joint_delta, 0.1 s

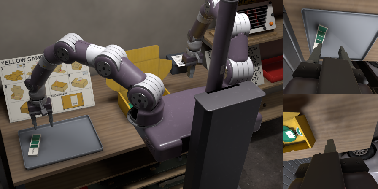R joints 9 26 46 77 1 30 -9, 456 -252 1012, 0 0 -100, -2 -100 0, 0. L joints 42 58 17 71 1 36 -51, 421 504 964, 0 -2 -100, -15 -99 2, 58. Torso joints 872. Base. Camera -860 650 2050, 72 -35 -60, -41 -91 3

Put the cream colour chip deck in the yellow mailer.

R500501499499499501501500 L538582468410485534389500 B500500500
